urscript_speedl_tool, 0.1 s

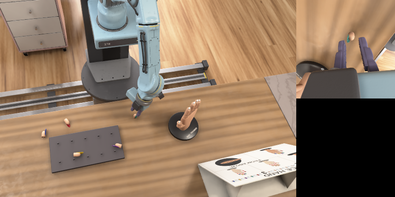R 61 1070 538, -19 96 -19, -69 1 72, 24. Base. Camera 1129, 9 87 49, 100 -10 0

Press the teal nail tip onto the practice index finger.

speedl(in_tool([-0.008, 0.000, 0.029, 0.00, 0.00, 0.00]), a=5)
rq_move(169)
set_base([0.000, 0.000, 0.00])
